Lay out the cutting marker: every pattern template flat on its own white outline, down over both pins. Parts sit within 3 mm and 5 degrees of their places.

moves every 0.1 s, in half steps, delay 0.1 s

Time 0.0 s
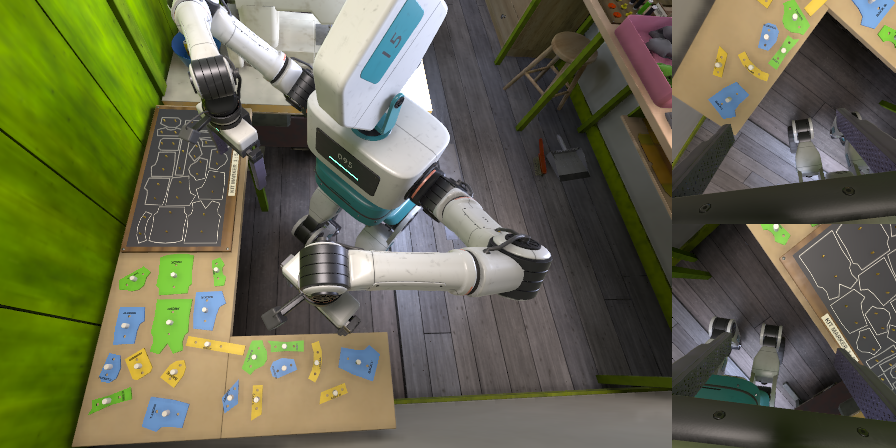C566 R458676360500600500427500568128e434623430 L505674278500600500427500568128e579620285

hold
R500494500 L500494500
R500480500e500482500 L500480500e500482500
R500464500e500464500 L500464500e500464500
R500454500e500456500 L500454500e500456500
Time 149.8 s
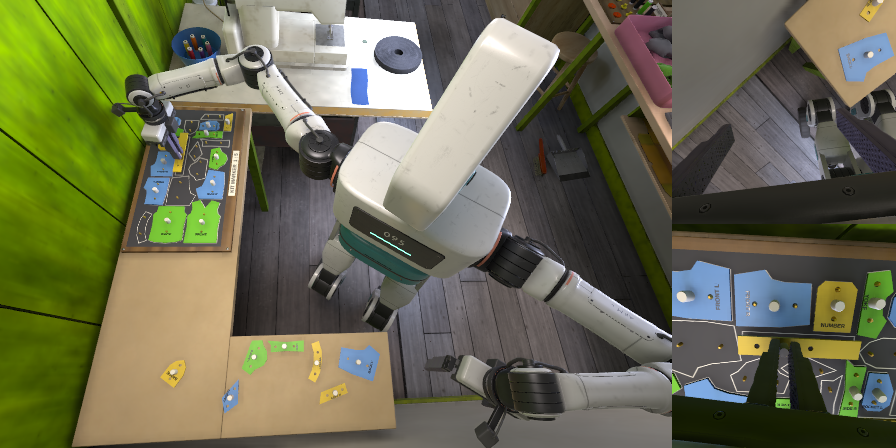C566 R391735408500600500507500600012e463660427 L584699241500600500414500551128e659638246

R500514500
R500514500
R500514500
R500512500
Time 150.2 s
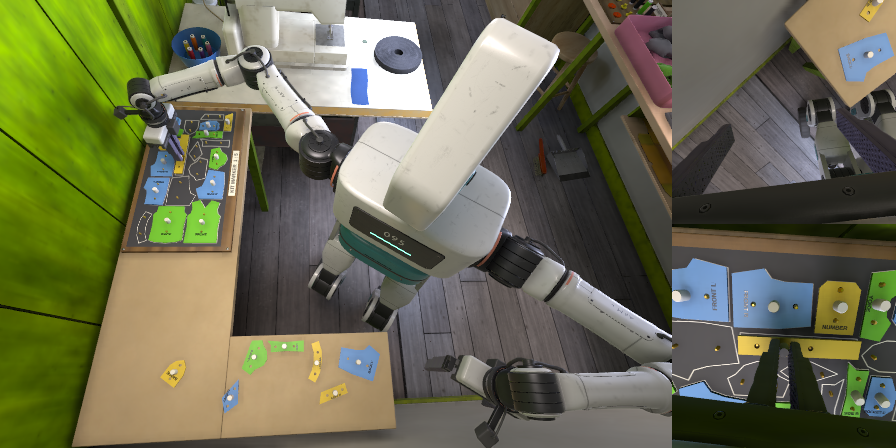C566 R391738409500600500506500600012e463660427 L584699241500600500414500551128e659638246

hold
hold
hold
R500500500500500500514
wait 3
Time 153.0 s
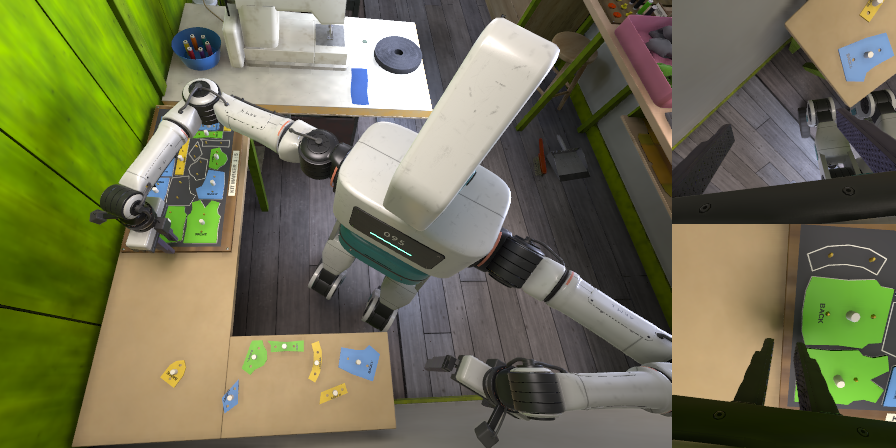C566 R403731325500600501506499600026e435660396 L584699241500600500414500551128e659638246

R517500379e469498399
R517498379
R520502380
R517500379
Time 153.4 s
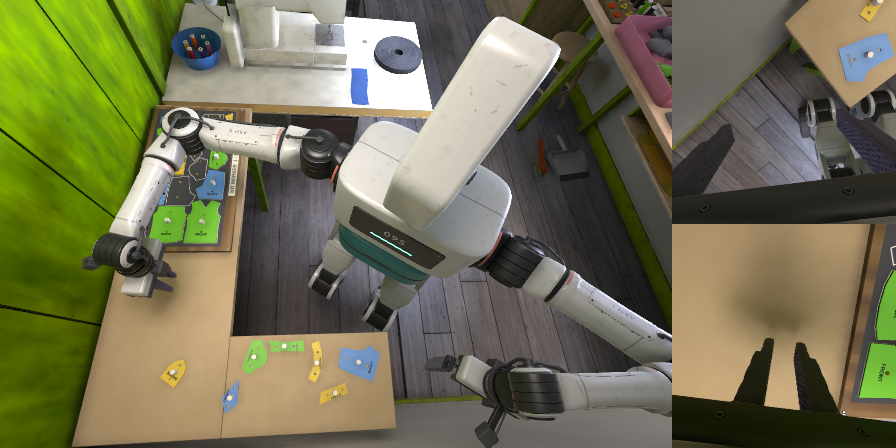C566 R408731299500600501506499600026e428661374 L584699241500600500414500551128e659638246

R517500379
R519500378
R519500378
R515502386
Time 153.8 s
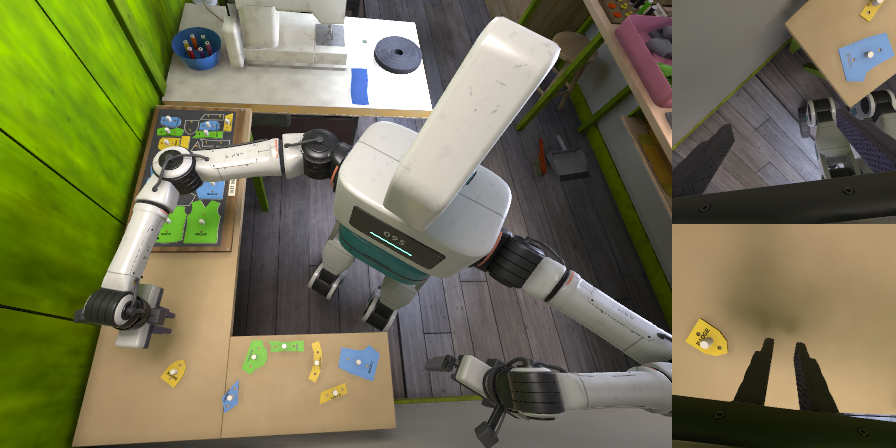C566 R412731272500600501506499600026e428662348 L584699241500600500414500551128e659638246

R513506399
R512514417
R510524437
R504532458
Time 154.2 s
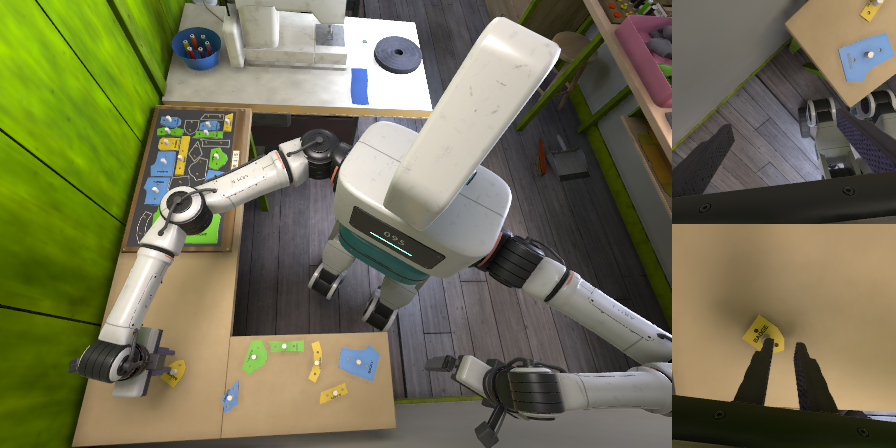C566 R415733251500600501506499600026e436663324 L584699241500600500414500551128e659638246

R501538476
R498536488
R499532496
R500522500
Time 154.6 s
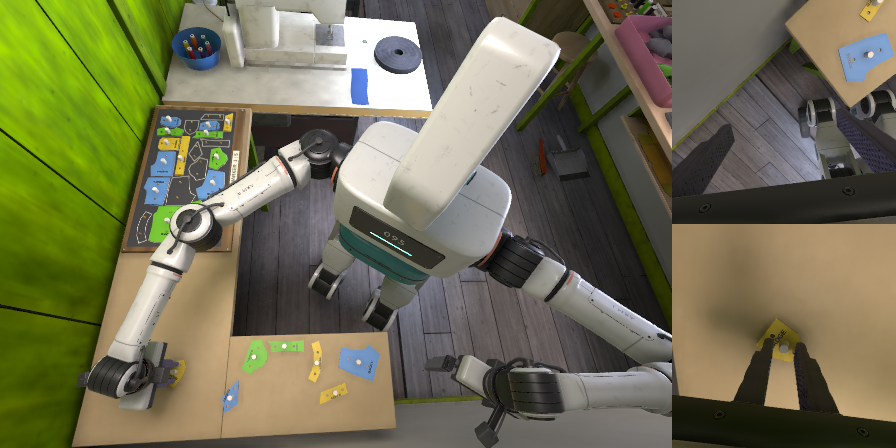C566 R415741246500600500506500600026e442666316 L584699241500600500414500551128e659638246

hold
hold
R500500500
hold
R500500500500500500483
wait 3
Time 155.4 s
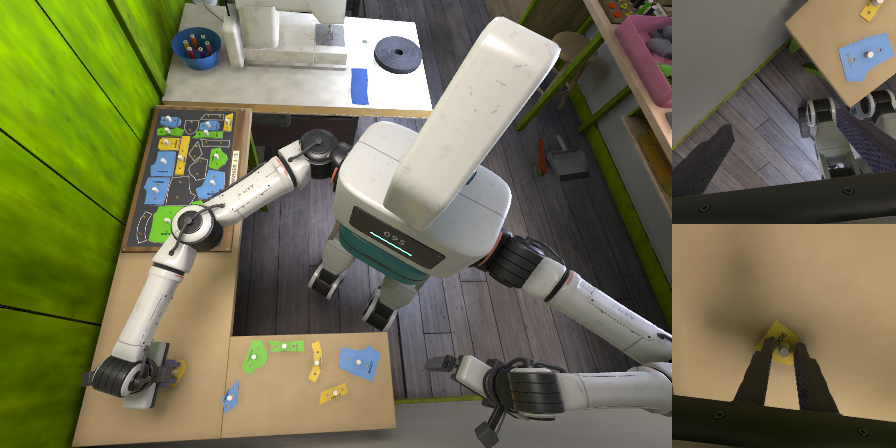C566 R416743246500600500506500600026e442668316 L584699241500600500414500551128e659638246

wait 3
R500500500500500500496
hold
R500496500
R498482501
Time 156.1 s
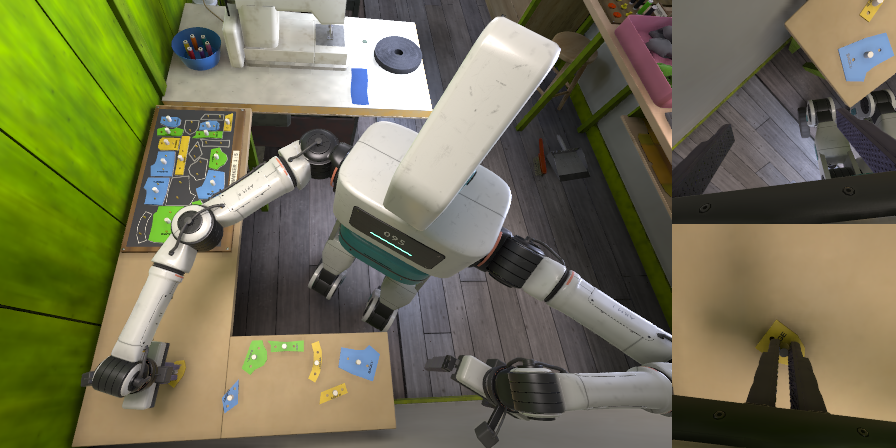C566 R416743246500600500506500600012e442668316 L584699241500600500414500551128e659638246

R499460506500502500500
R498448520500508500500
R496448539502514499500
R491458562500522497500
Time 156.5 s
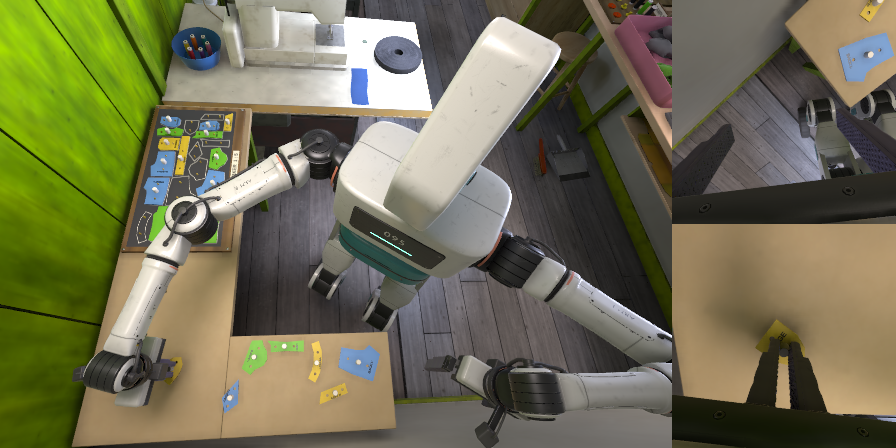C566 R415734249499600500510500600012e439664319 L584699241500600500414500551128e659638246

R490474586500532497500e454480592
R489486603499538498500
R488496614502542499500
R487500620502544499500
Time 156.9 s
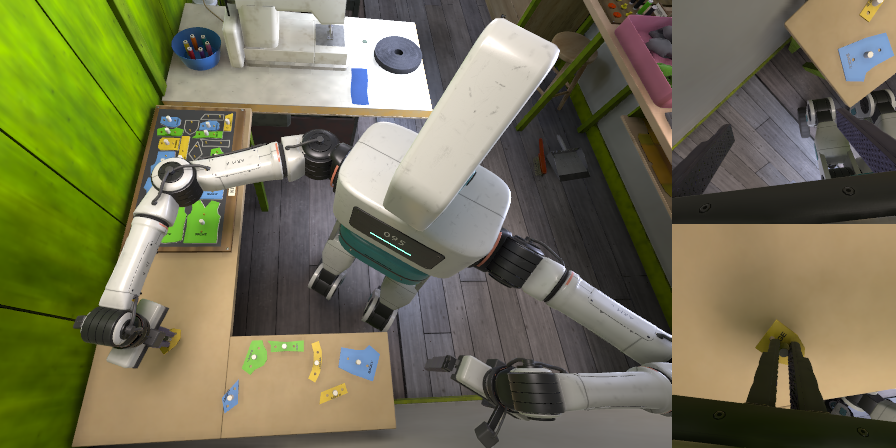C566 R412729272499600500538501592012e428660346 L584699241500600500414500551128e659638246

R487502622502546499500
R487500622502546499500
R485500621500544497500
R485502621500544497500
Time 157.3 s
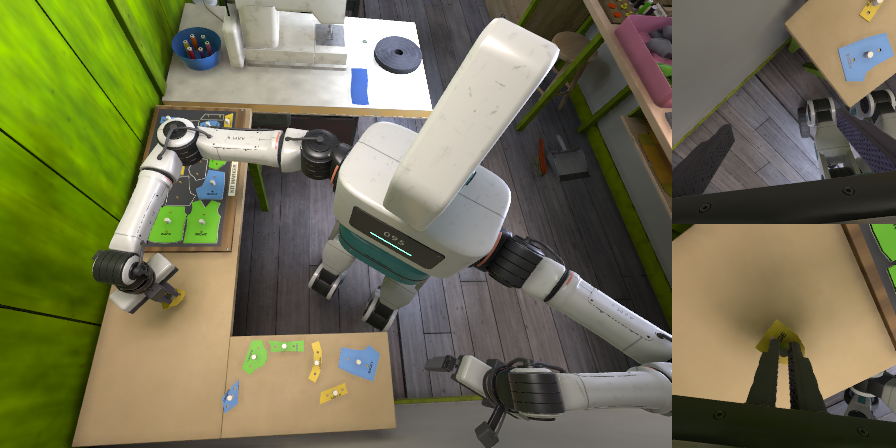C566 R410729295499600500564501577012e427661366 L584699241500600500414500551128e659638246

R485502621502544499500
R487500620502544499500
R486500618502544499500
R486500618502544499500
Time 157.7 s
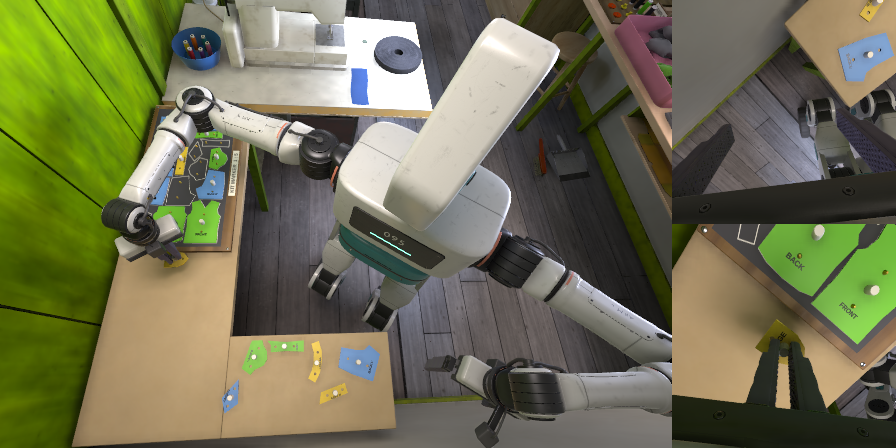C566 R407729322500600499586500551012e432661390 L584699241500600500414500551128e659638246

R487500620502544499500
R485500621502544499500
R485500621503544500500e557504572 Le500500500
R484500619501544502500
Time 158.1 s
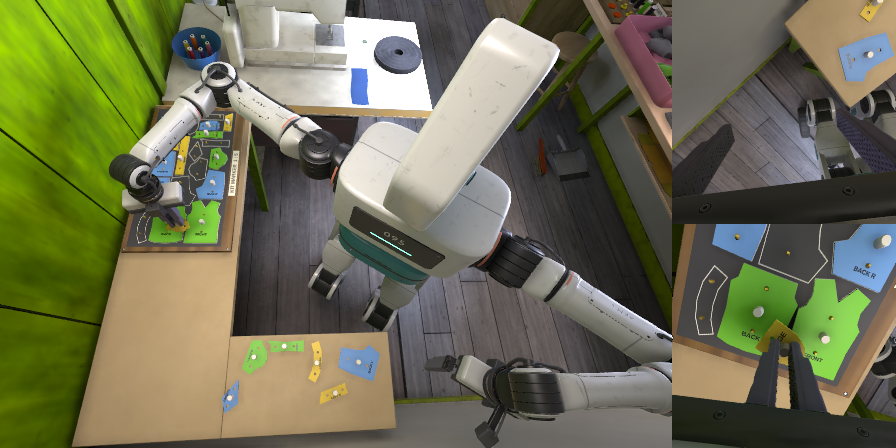C566 R404729349501600500598500519012e443659409 L584699241500600500414500551128e659638246

R486500618500544500500
R487500620502544499500
R487500620502544499500e551502543
R485500621501544502500e549504535
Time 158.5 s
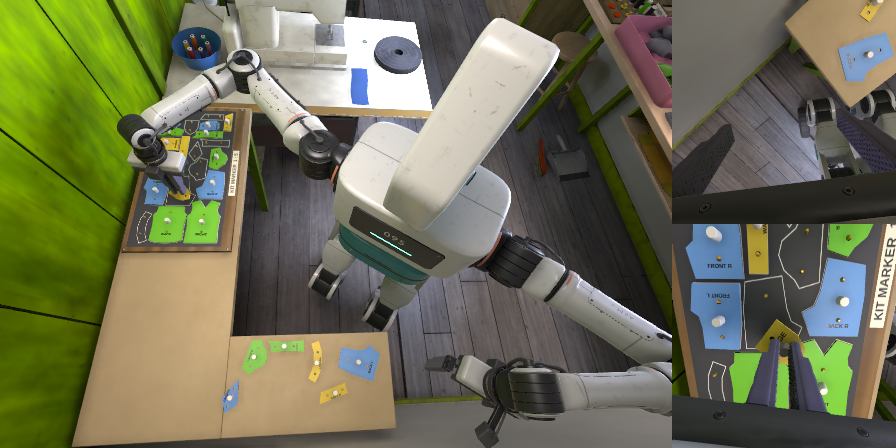C566 R401729375501600499599499485012e456659422 L584699241500600500414500551128e659638246

R485500621501544502500e544502528
R486500618503544500500e536500522
R486500618502544499500e528498516
R485500621500544500500e523498512
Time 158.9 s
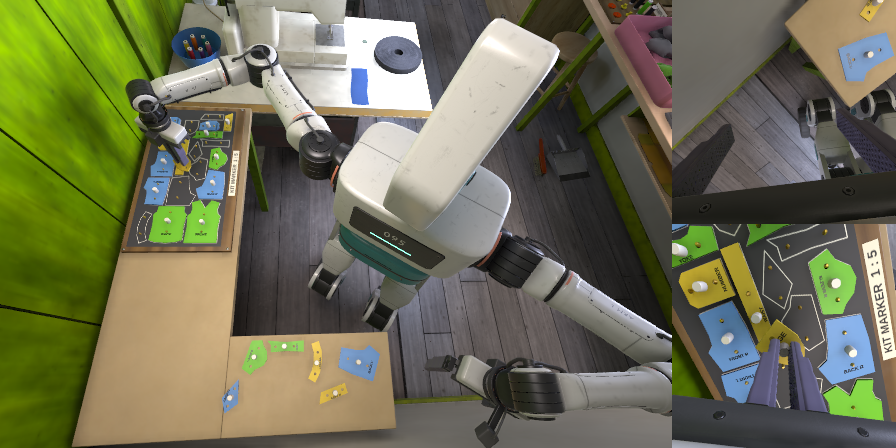C566 R397729405501600499586499449012e468660430 L584699241500600500414500551128e659638246

R485500621501544502500e515500509
R488502614503542500500e505500503
R487504604503538500500e496500498
R487508588503532500500e492500496
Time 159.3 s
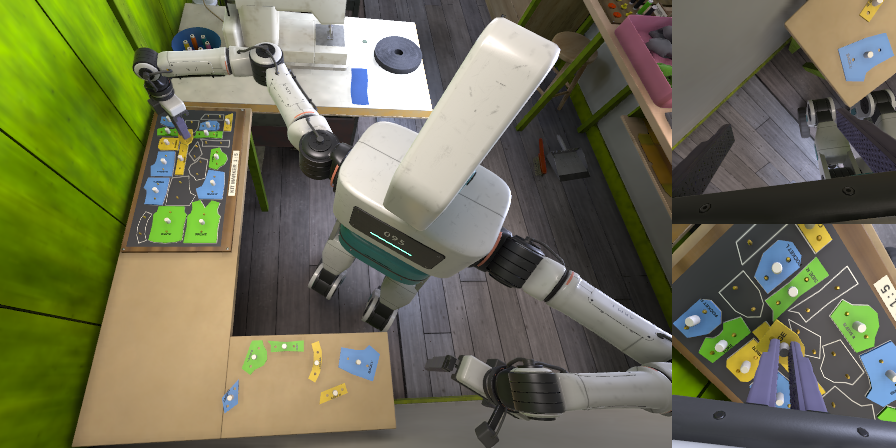C566 R395729427501600499568499427012e469660431 L584699241500600500414500551128e659638246

R489510571501526502500e486502493
R492514553501520502500e492506494
R495518535503514500500
R495518519503508500500
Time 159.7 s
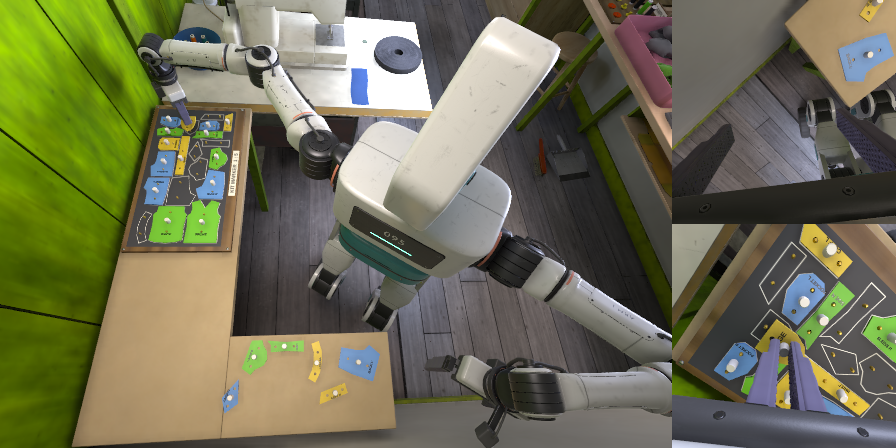C566 R393732442500600499553499415012e467661429 L584699241500600500414500551128e659638246

R498514510
R499508506500502500500
R500504503
hold
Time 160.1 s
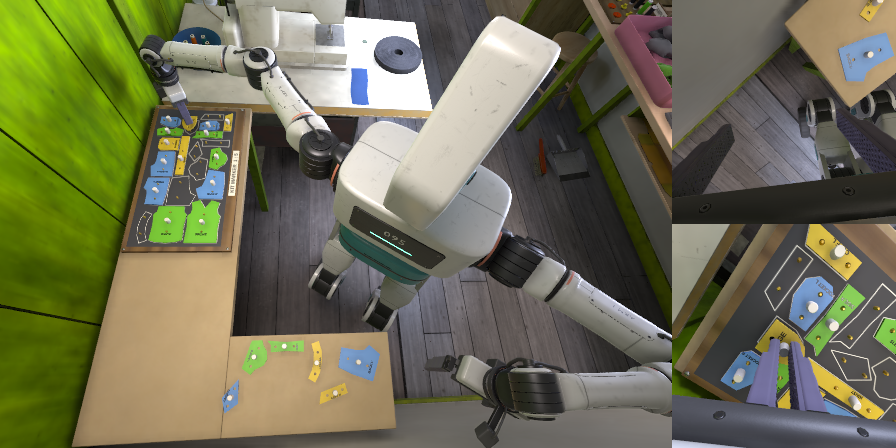C566 R393735444500600500550500414012e466662429 L584699241500600500414500551128e659638246

hold
hold
R502506499
R502512499500498500500
R500514500
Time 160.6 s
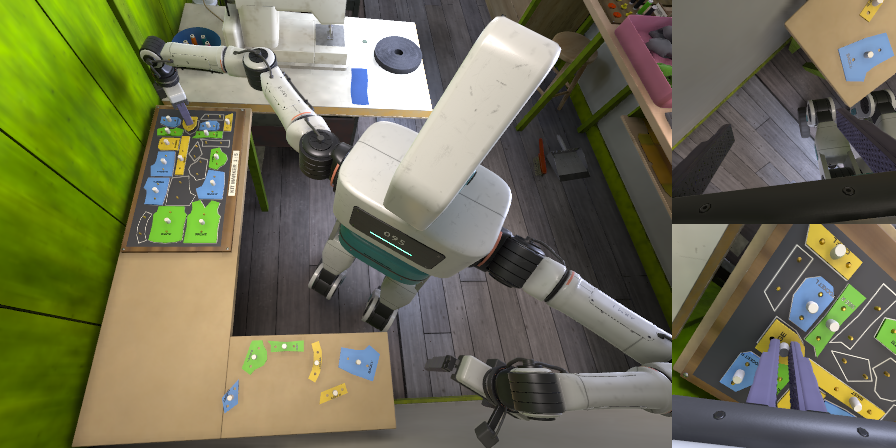C566 R393736444501600500551500414012e466662429 L584699241500600500414500551128e659638246

R500514500
R500514500
R500512500
hold
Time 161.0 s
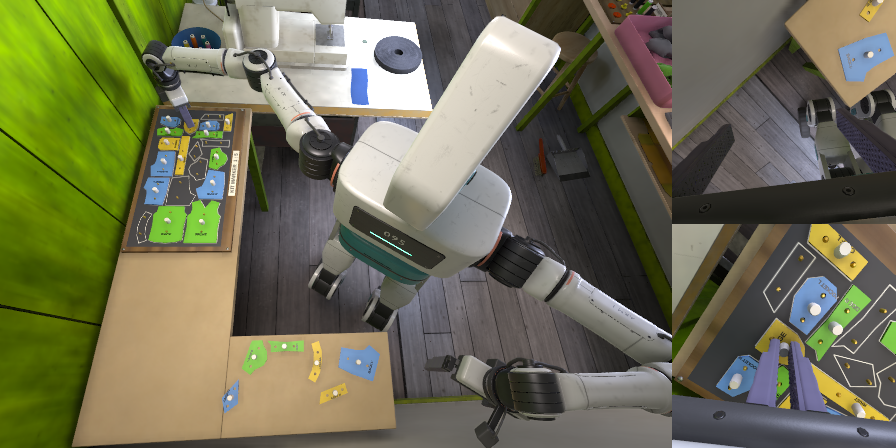C566 R393739444500600500551500414012e466663428 L584699241500600500414500551128e659638246

R500502500
hold
hold
R500500500500500500514
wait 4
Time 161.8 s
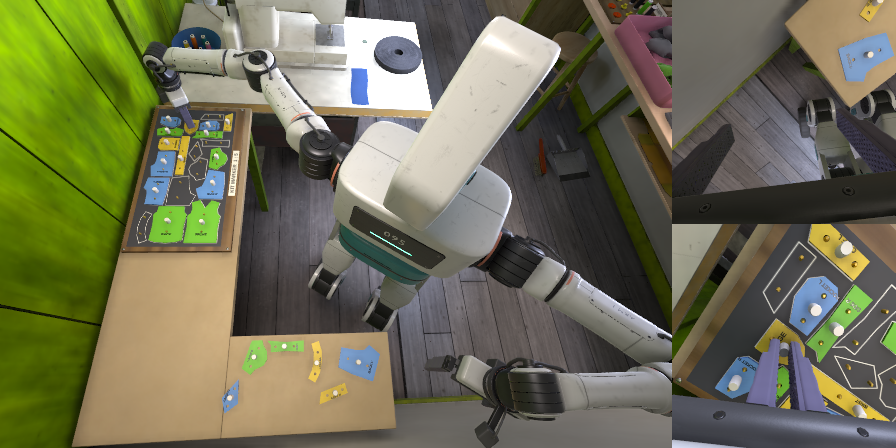C566 R393739444500600500551500414019e465664428 L584699241500600500414500551128e659638246

hold
hold
R500496500
R500492497
R504480489
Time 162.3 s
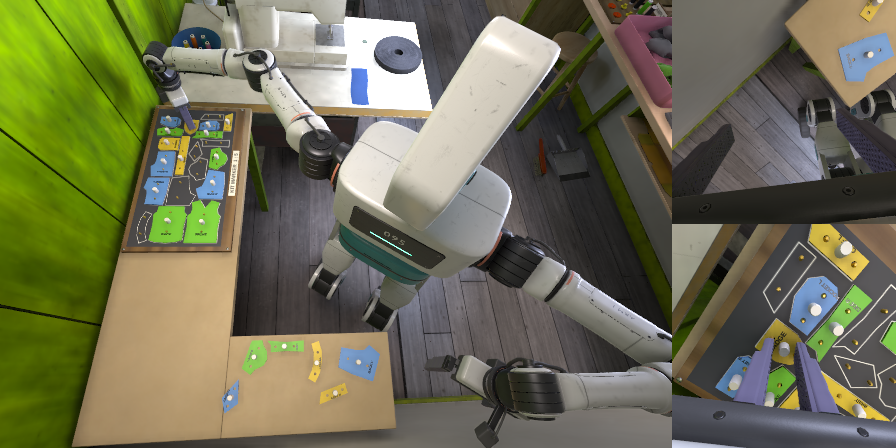C566 R393739444500600500551500414026e465663428 L584699241500600500414500551128e659638246

R508468478
R517468455e528490516
R527476429e538494518
R537484407e538496518
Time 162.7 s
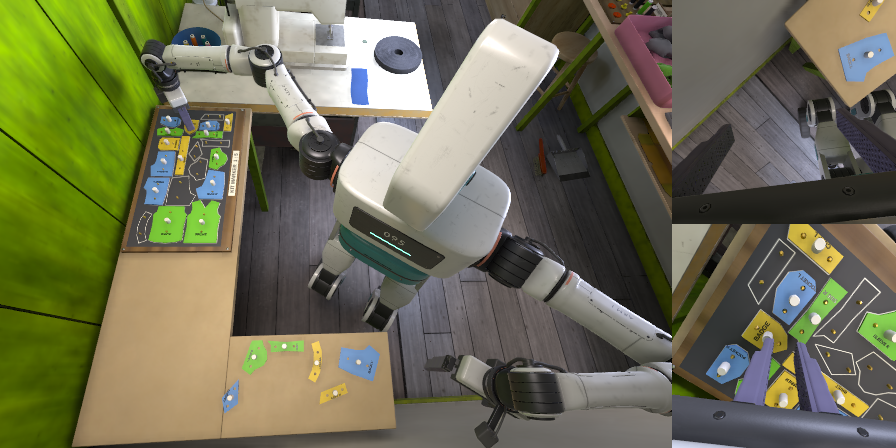C566 R395733436500600500551500414026e469661431 L584699241500600500414500551128e659638246

R542490393e533496515
R544496386e525498511
R544498386e514498504
R544500386e503500500
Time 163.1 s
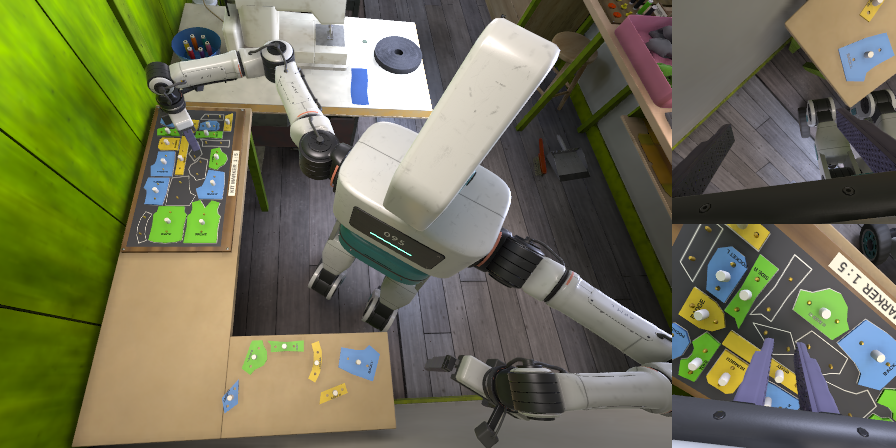C566 R405731413500600501551501414026e476660434 L584699241500600500414500551128e659638246

R545502385e493502498
R545502385e484502493
R544502386e471502490
R542500385e462502482
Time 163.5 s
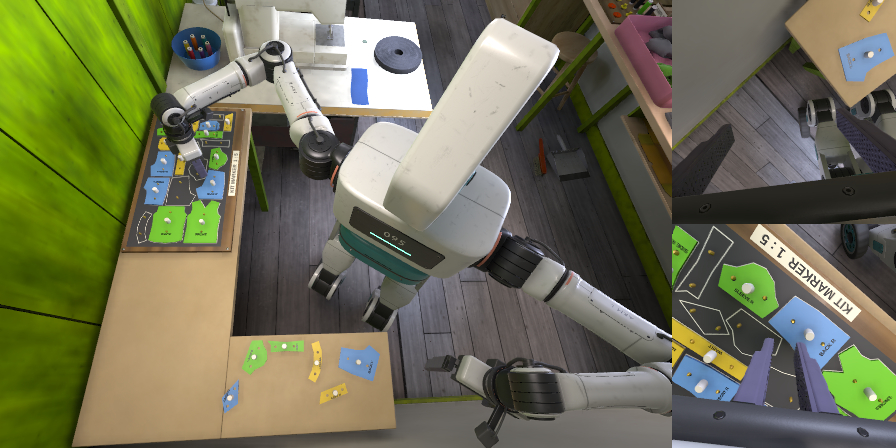C566 R414731388500600501551501414026e475660433 L584699241500600500414500551128e659638246

R542500385e452502477
R544500386e445502470
R544500386e435502463
R544500386e429502452
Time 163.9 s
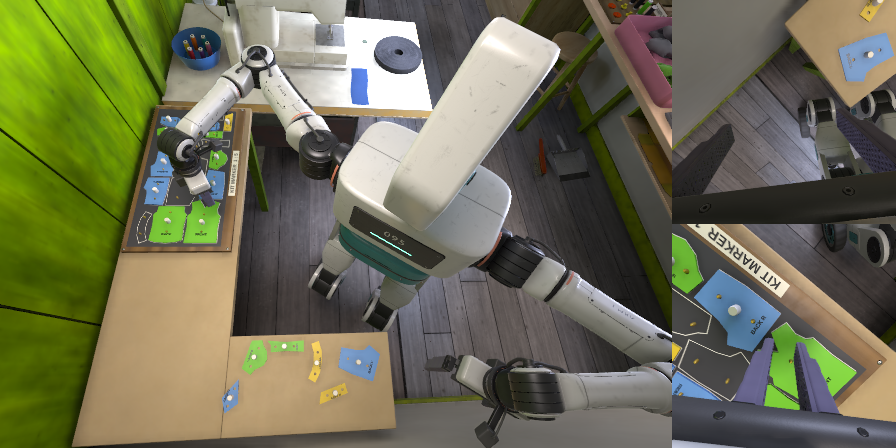C566 R424731363500600501551501414026e465660428 L584699241500600500414500551128e659638246

R545502388
R545500388
R544500386
R544500386
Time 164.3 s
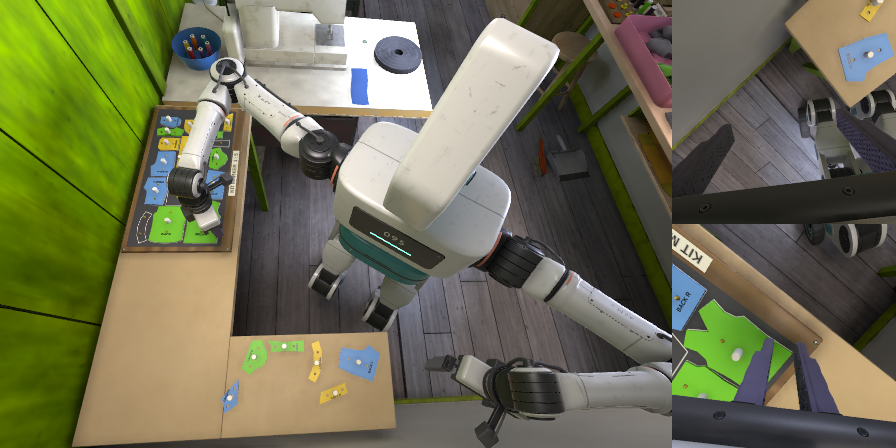C566 R434731338500600501551500414026e448660414 L584699241500600500414500551128e659638246

R542500388
R542500388
R544500386
R544500386e462498376
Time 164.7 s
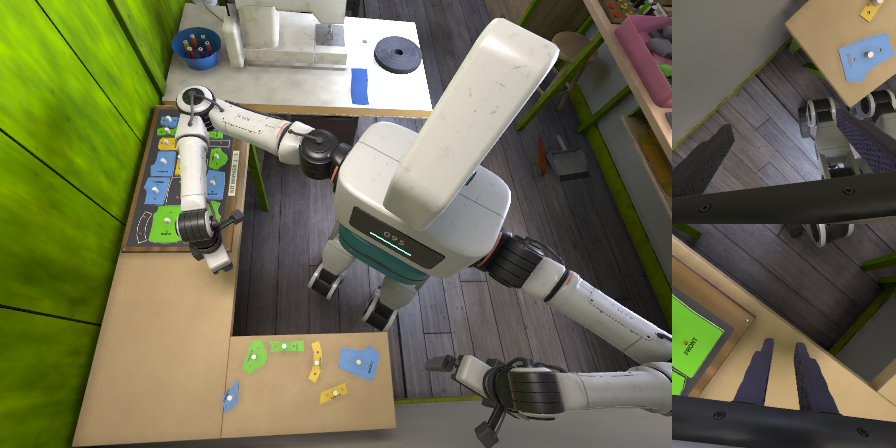C566 R443731313500600501551501414026e432661390 L584699241500600500414500551128e659638246

R544500386e475494375
R544498386e489496374
R545500388e499500376
R545500388
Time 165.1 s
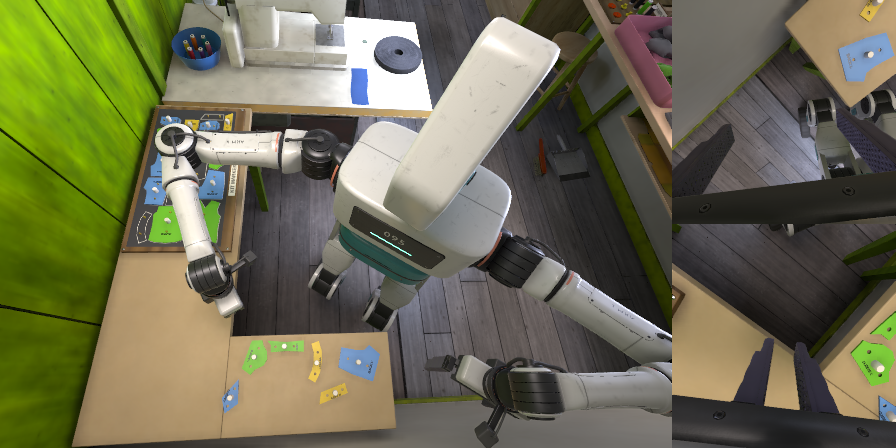C566 R453731288500600501551500414026e427660362 L584699241500600500414500551128e659638246

R542500390
R538504399
R534512412
R527520432
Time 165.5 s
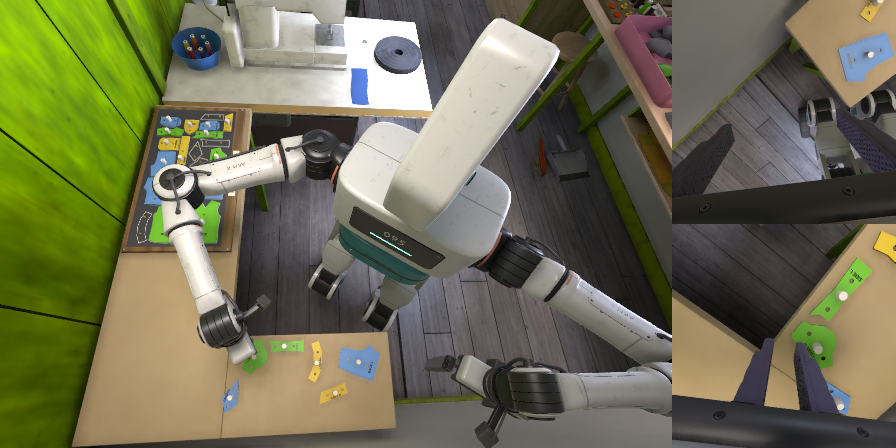C566 R462732265500600501551501414026e431661336 L584699241500600500414500551128e659638246

R519528451
R510536471
R504538483
R502534493
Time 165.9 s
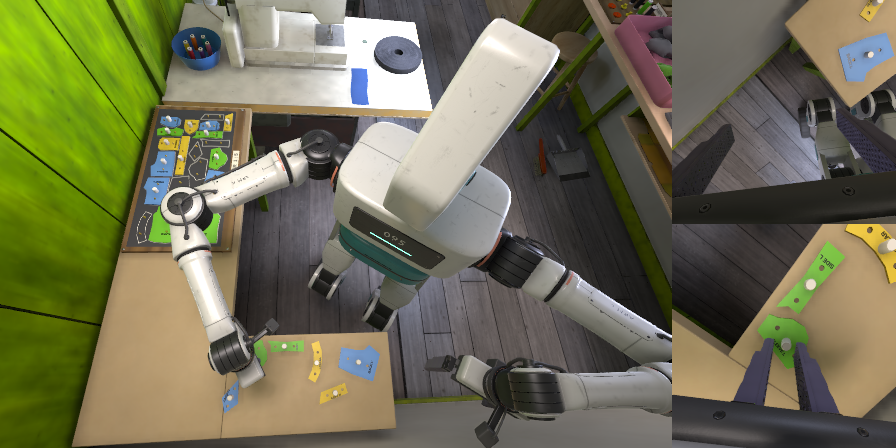C566 R466738256500600501551500414026e436664325 L584699241500600500414500551128e659638246

R500528497
R500516500
hold
hold
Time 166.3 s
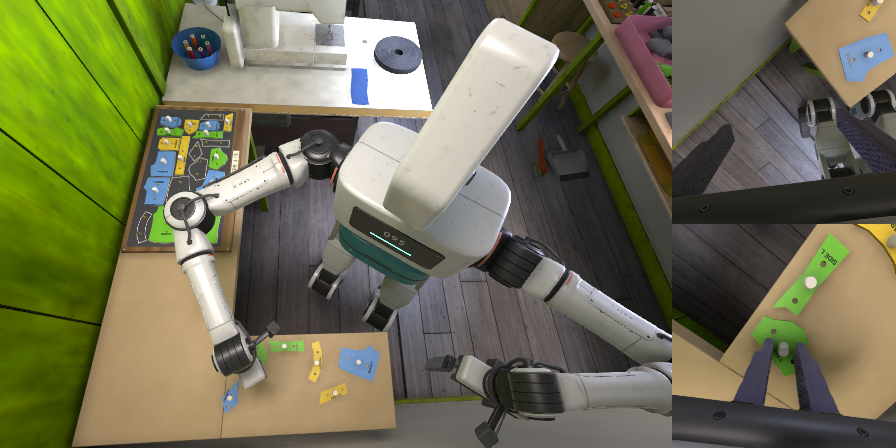C566 R466743255500600500551500414026e437667324 L584699241500600500414500551128e659638246

hold
R497498500500500500483
hold
R500500500
hold
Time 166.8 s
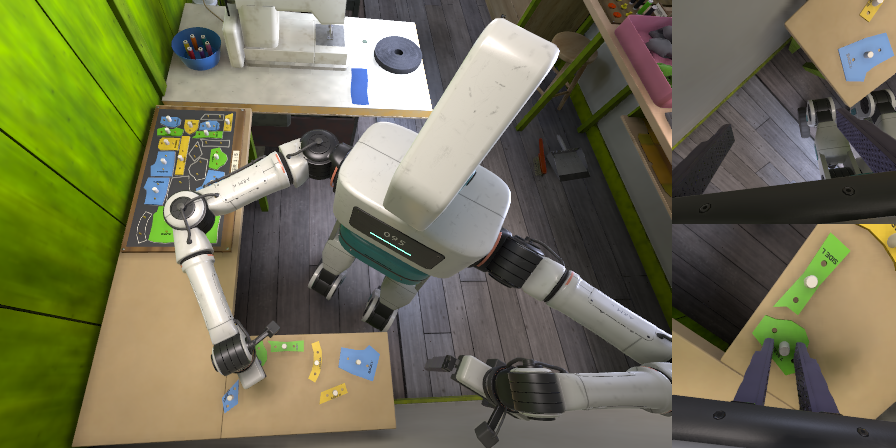C566 R466743255500600500551500414020e437667324 L584699241500600500414500551128e659638246

hold
hold
R500498500
R500496500500500500497
R498482501500502500497
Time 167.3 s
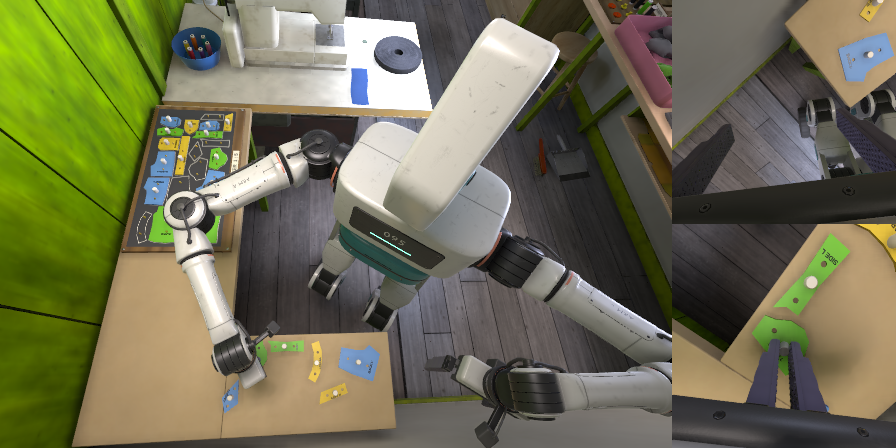C566 R466743255500600500551500414012e437667324 L584699241500600500414500551128e659638246

R498460504500504500497
R494448518500510500505
R485446536500518500500
R476456559500530500500
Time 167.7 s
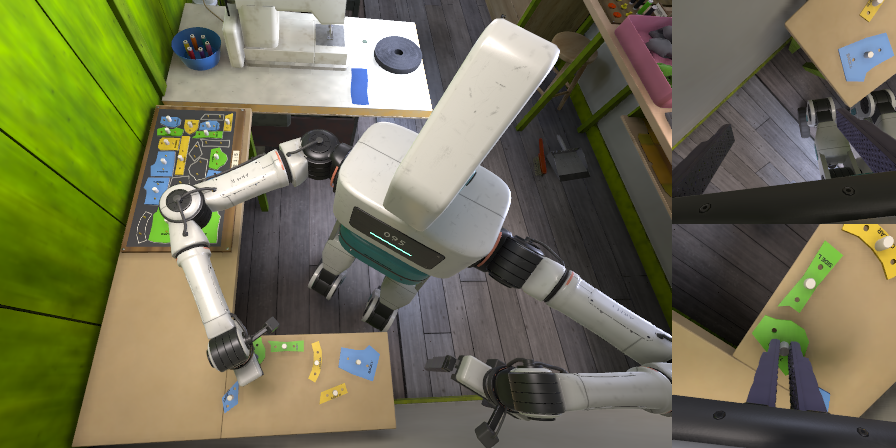C566 R465734258500600500546500411012e435664326 L584699241500600500414500551128e659638246

R468472578500544500500e469482575
R461488594502554499500e471486597
R457496605502558499500
R455500612503560500500
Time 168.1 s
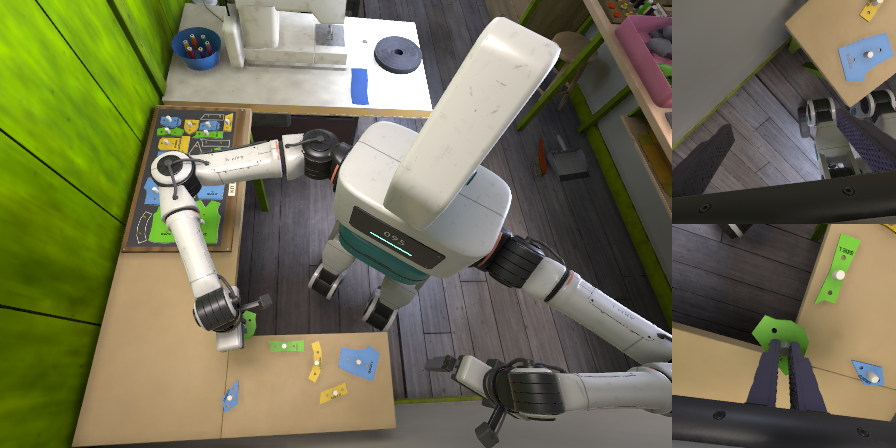C566 R457729276500600499513499401012e429660343 L584699241500600500414500551128e659638246

R455500612503562500500
R455500612502562499500
R454502611502562499500
R454502611503562500500
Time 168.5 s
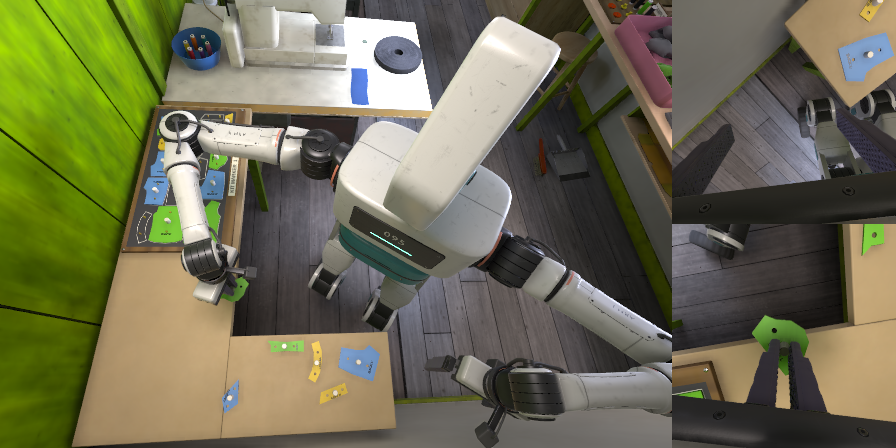C566 R447729301500600499466499406012e427660370 L584699241500600500414500551128e659638246

R454500611503562500500
R455500612502562499500
R455500612502562499500
R454500611503562500500e564502600
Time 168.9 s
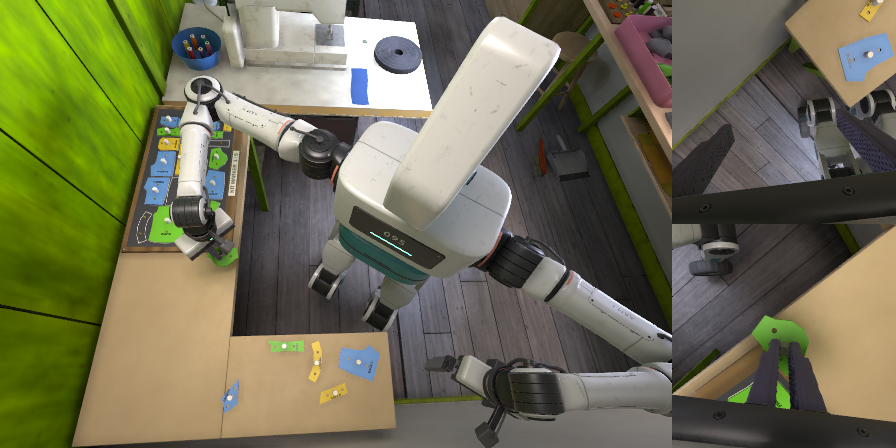C566 R437729325500600499426500432012e436660398 L584699241500600500414500551128e659638246

R455500609503560500500e569506591
R455500609501560502500e572504581
R454500611501562502500e573502570
R454500611502562499500e571504555
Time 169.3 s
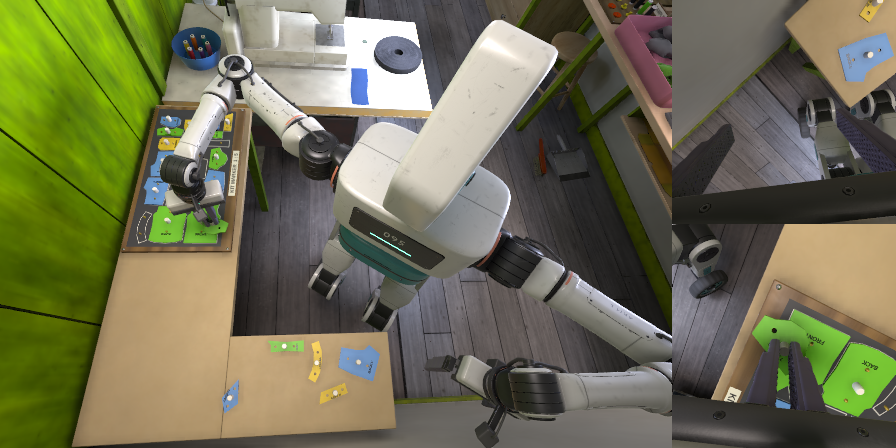C566 R427729350500600499404499473012e452660418 L584699241500600500414500551128e659638246

R457500611502562499500e564500546
R457500611501562502500e562500537
R454500611501562502500e550500529
R456502607503558500500e539500519
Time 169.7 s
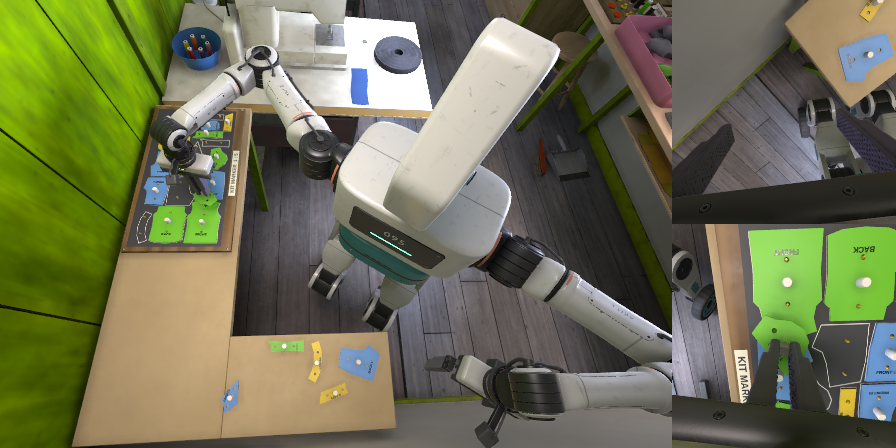C566 R417729374500600499402500521012e467661429 L584699241500600500414500551128e659638246

R461504597503552500500e526500512
R467506582501546502500e520498509
R472512567501538502500e511502504
R478516549501528502500e508504504
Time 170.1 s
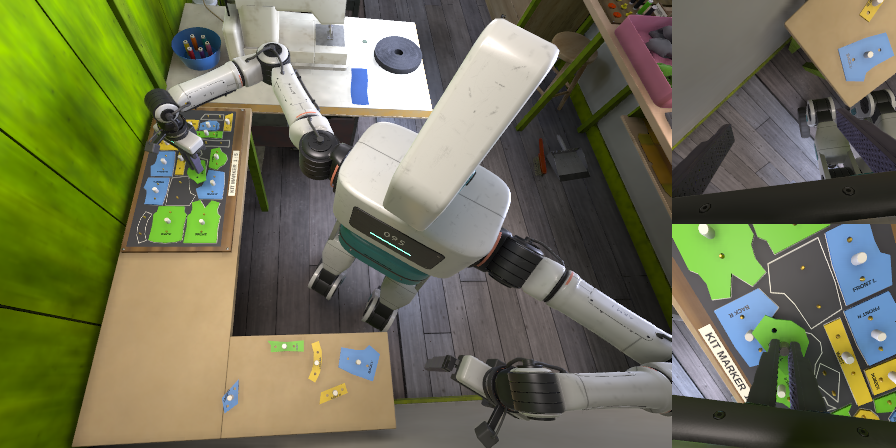C566 R409730394500600500417500556012e473661433 L584699241500600500414500551128e659638246

R485518533500518500500
R491516520500510500500
R495514509501506502500
R498512504
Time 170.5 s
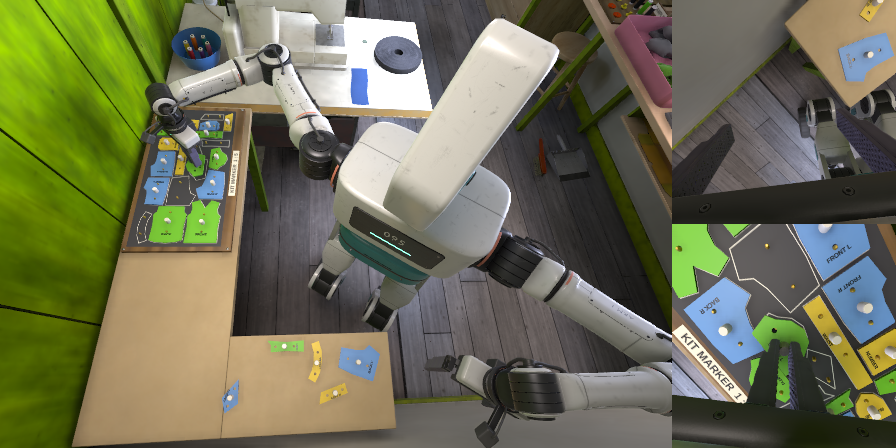C566 R406734401500600500426500567012e474662433 L584699241500600500414500551128e659638246

hold
hold
hold
R502506499
R502512499
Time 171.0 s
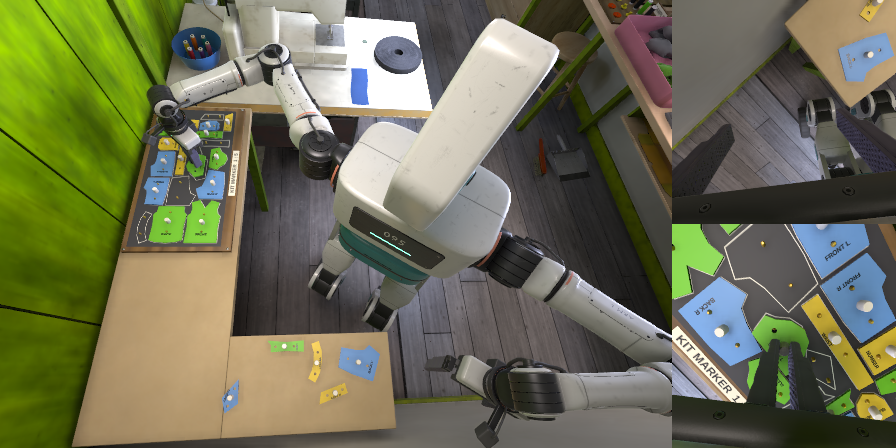C566 R406735401500600500426500567012e474662433 L584699241500600500414500551128e659638246

R502514499
R500516500
R500514500
R500512500
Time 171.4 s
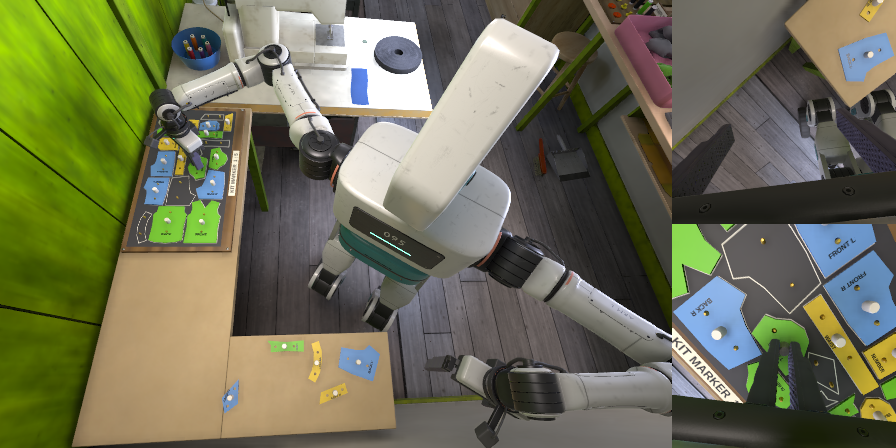C566 R407738401500600500426500567012e474662433 L584699241500600500414500551128e659638246

hold
hold
hold
R500500500500500500514
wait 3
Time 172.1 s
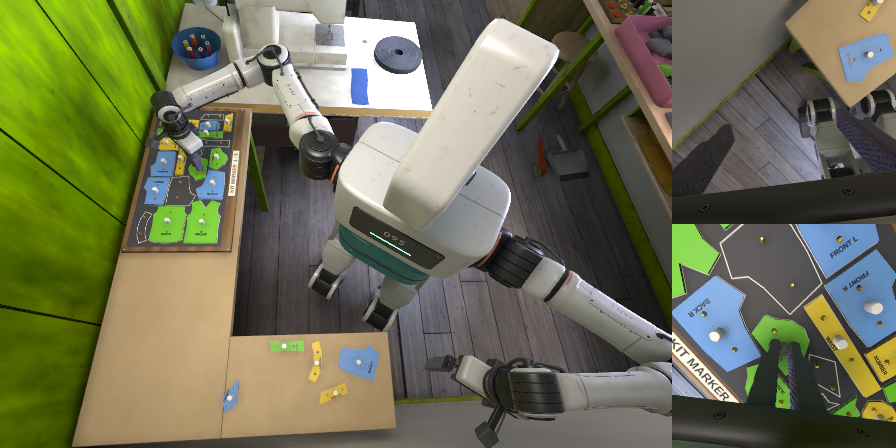C566 R407739401500600500426500567012e474662433 L584699241500600500414500551128e659638246

hold
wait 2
R500496500
R501484494500496500500
R503470485500494500500e500500500
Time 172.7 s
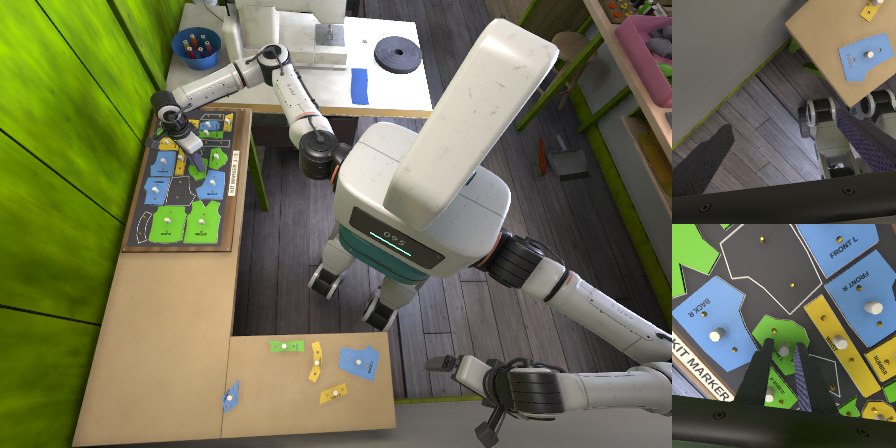C566 R407739401500600500425500567026e474662433 L584699241500600500414500551128e659638246

R509468464500486500500e492500496
R517472439500474500500e484496493
R525480414502464499500e475496489
R531488396499458498500e466498484
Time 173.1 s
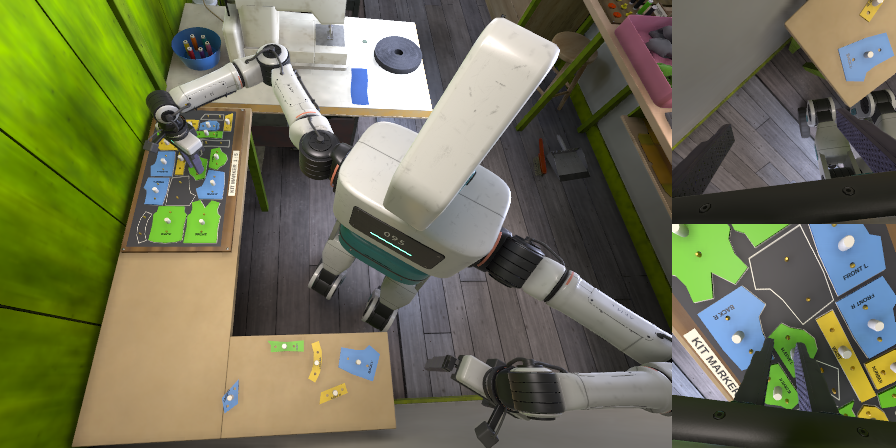C566 R409732391499600501416499555026e471661432 L584699241500600500414500551128e659638246

R535494388499454498500e457498479
R539498387499452498500e449498469
R544498386500452500500e445502465
R545500388500452500500e440500459
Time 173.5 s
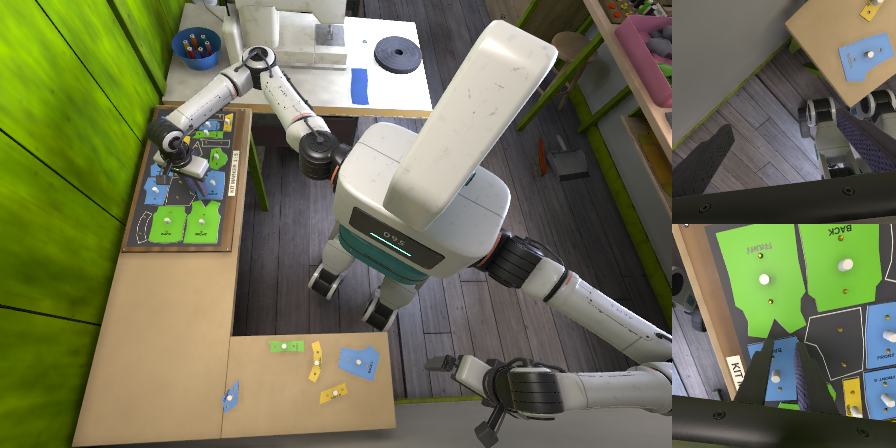C566 R416731369500600501404500527026e464661427 L584699241500600500414500551128e659638246

R546502389499452498500e437498451
R549500390499452498500e433498441
R552500390499452498500e433500431
R554500393499452498500
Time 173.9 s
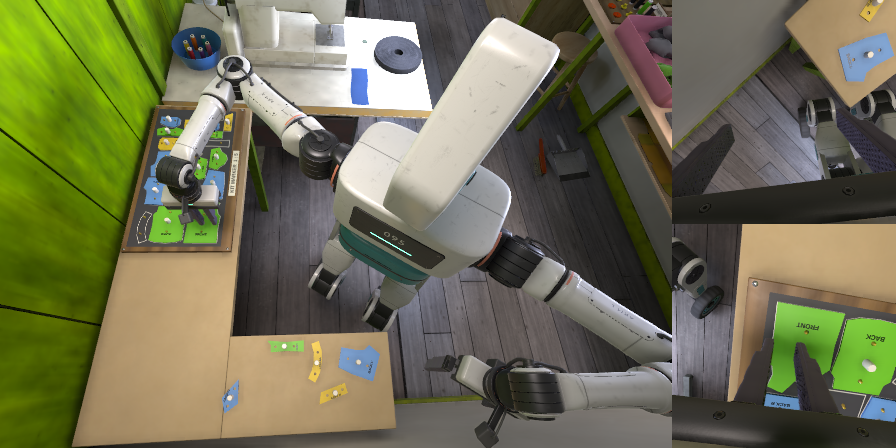C566 R427731345500600501401500490026e449661416 L584699241500600500414500551128e659638246

R557500393497452500500
R560500394497452500500
R561500398499452498500
R562500399499452498500
